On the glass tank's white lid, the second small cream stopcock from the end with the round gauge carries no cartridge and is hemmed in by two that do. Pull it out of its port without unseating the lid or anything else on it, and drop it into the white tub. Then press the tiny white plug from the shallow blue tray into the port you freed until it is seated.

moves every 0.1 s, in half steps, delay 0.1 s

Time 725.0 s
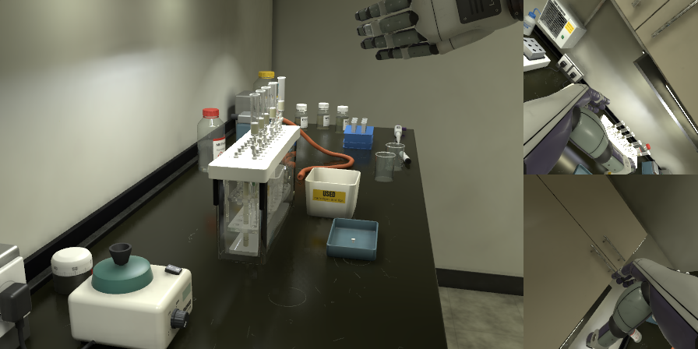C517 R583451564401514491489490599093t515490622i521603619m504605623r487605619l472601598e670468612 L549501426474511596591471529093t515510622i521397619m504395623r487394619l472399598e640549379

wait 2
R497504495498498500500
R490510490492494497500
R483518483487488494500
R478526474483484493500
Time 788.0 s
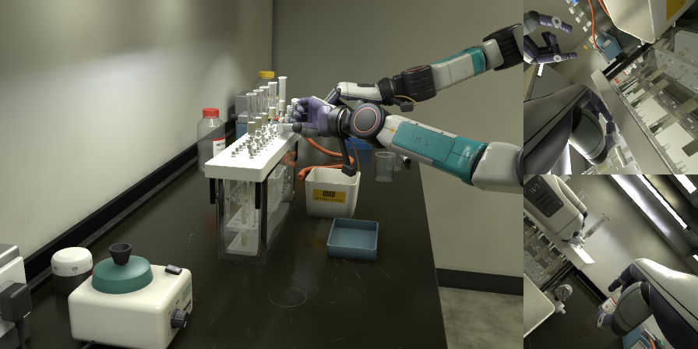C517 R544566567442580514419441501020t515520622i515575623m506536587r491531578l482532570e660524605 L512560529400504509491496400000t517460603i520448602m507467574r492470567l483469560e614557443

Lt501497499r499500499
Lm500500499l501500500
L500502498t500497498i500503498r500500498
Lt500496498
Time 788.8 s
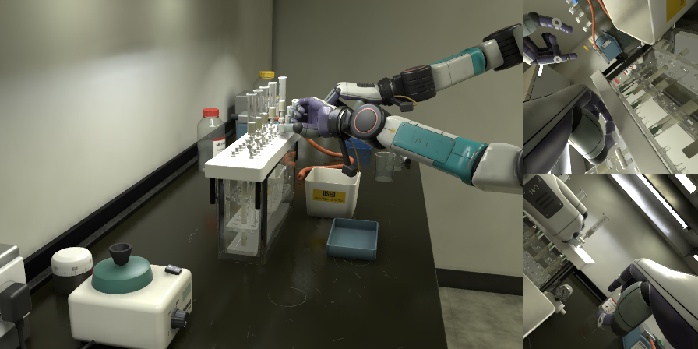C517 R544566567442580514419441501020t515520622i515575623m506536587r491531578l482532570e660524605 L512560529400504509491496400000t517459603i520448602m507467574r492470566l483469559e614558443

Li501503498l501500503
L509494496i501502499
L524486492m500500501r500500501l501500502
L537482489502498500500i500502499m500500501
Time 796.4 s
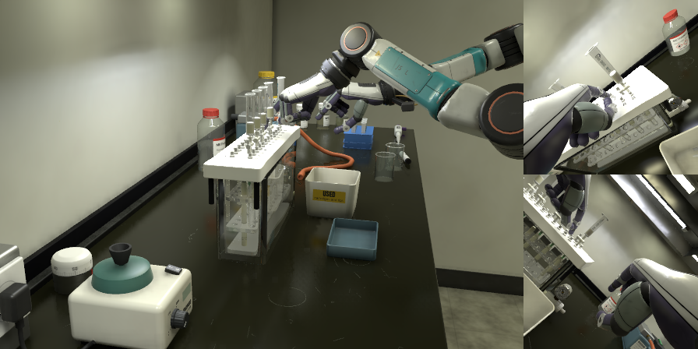C517 R545565568442580515419441501020t515520622i515575623m506536587r491531578l482532570e660524605 L522563523488599502598512484000t533422595i529387614m506471574r492474569l481471564e603542457

R498500498 Li500504502
Li500504502
hold
R500500500 L503504496
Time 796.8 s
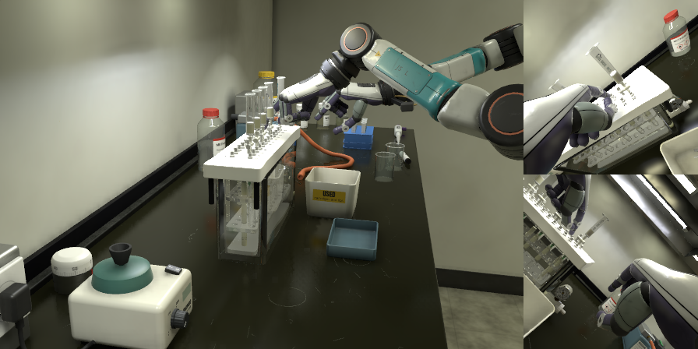C517 R544565567442580514419441501020t515520622i515575623m506536587r491531578l482532570e660524605 L522563523487599502598513484000t533422595i530388615m506471574r492474569l481471564e603543457

L505504495i499504501
L505506497
L505508497i498506502
L505510497i498505502
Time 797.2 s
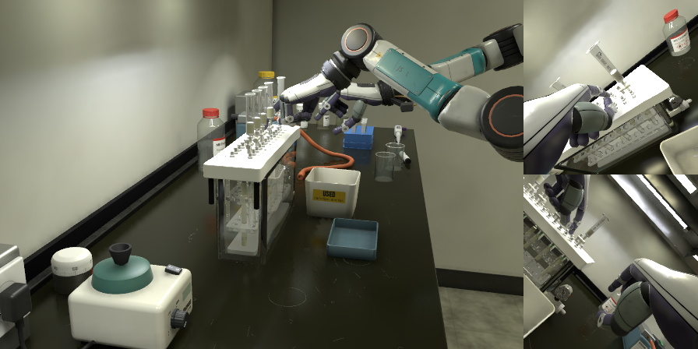C517 R544566567442580514419441501020t515520622i515575623m506536587r491531578l482532570e660524605 L522563523487599502598513484000t533422595i530387614m506471574r492474569l481471564e604543457

L503512496i498508504
Li500501501
hold
Li501499499
hold
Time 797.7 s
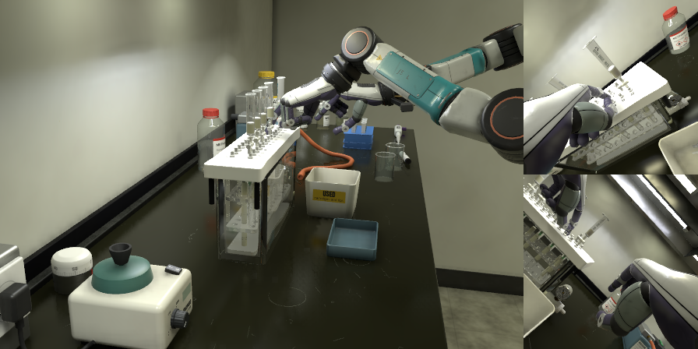C517 R545566567442580514419441501020t515520622i515575623m506536587r491531578l482532570e660524605 L523565522488599502598512484000t533422595i528391616m506471574r492474569l481471564e604544456

Li501499500
Li500501501
R502498500 L502498500i500500501
L498498502
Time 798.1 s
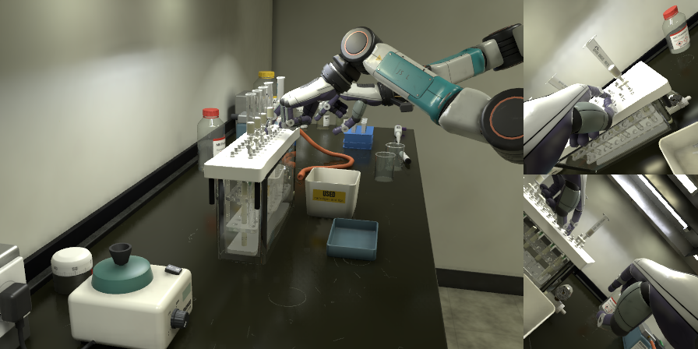C517 R544566567442580514419441501020t515520622i515575623m506536587r491531578l482532570e660524605 L523565522488599502598512484000t533422595i529390616m506471574r492474569l481471564e604544456

R500500502 L495498505
L497498508i500500499
L501498506i500500499
Li499505501
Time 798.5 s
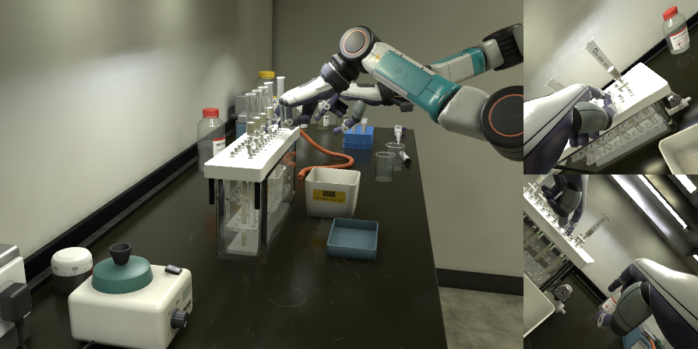C517 R544566567442580514419441501020t515520622i515575623m506536587r491531578l482532570e660524605 L522565523488599502598512484000t533422595i529389616m506471574r492474569l481471564e604543457

L502500502i500500499
L504500503i499502500
Li500498498
L502498502i500499499
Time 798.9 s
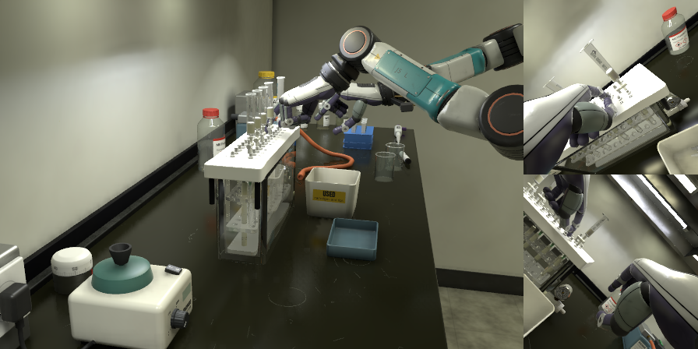C517 R544566567442580514419441501020t515520622i515575623m506536587r491531578l482532570e660524605 L522565524488599502598512484000t533422595i529390616m506471574r492474569l481471564e604543458

L502498502
Li500500501
R500498500 Li500501501
Li500500501
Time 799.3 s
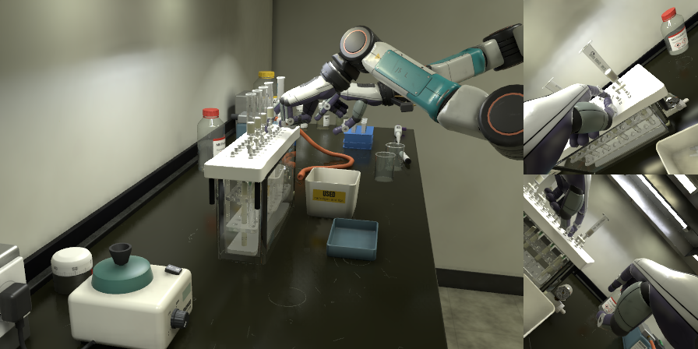C517 R544566567442580514419441501020t515520622i515575623m506536587r491531578l482532570e660524605 L522565524488599502598512484000t533422595i529389615m506471574r492474569l481471564e604543458

hold
hold
hold
hold
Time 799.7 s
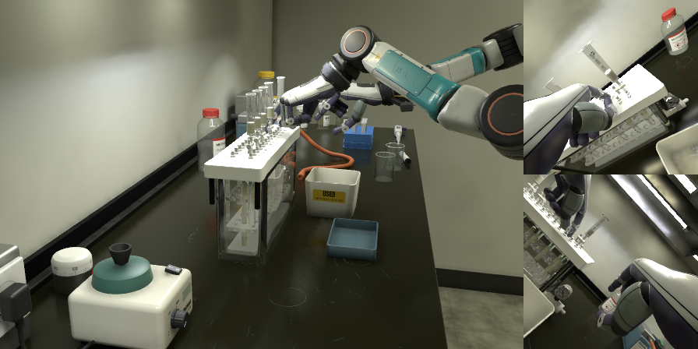C517 R544566567442580514419441501020t515520622i515575623m506536587r491531578l482532570e660524605 L522565524488599502598512484000t533422595i529389616m506471574r492474569l481471564e604543458

L500494498i500500499
L500488498i500501500
L504484503e492490497
L501488506e488486498
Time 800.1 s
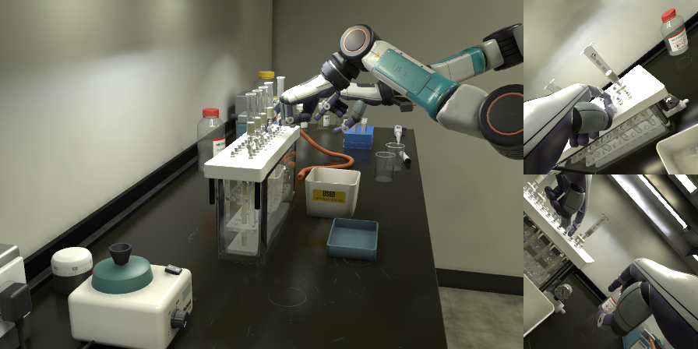C517 R545566567442580514419441501020t515520622i515575623m506536587r491531578l482532570e660524605 L523564524488599502598512484000t533422595i528390616m506471574r492474569l481471564e604542458

L495494507e488486500
L494498509e489486502
L494500509
L497504508
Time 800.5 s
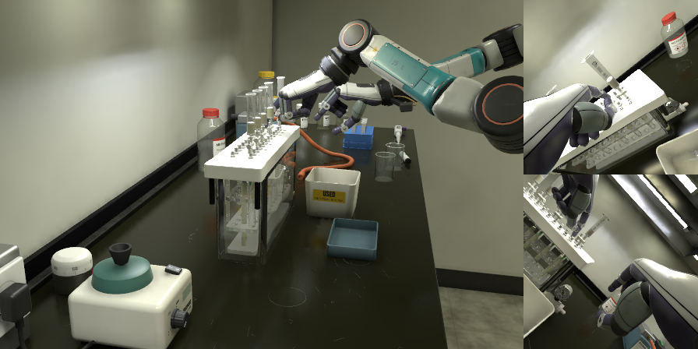C517 R544566567442580514419441501020t515520622i515575623m506536587r491531578l482532570e660525605 L522562526488599502598512484000t533422595i528390616m506471574r492474569l481471564e601539458

L497506506
R502500500 L499508504
L502506500
L504506499
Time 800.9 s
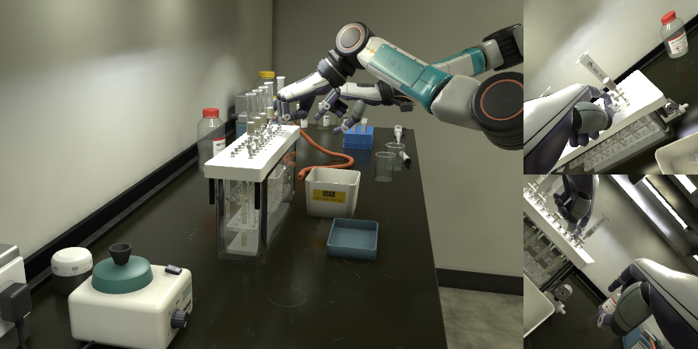C517 R544566567442580514419441501020t515520622i515575623m506536587r491531578l482532570e660525605 L521564527488599502598512484000t533422595i528390616m506471574r492474569l481471564e601539459

L504502499
L506500499
L509500498
L511500498
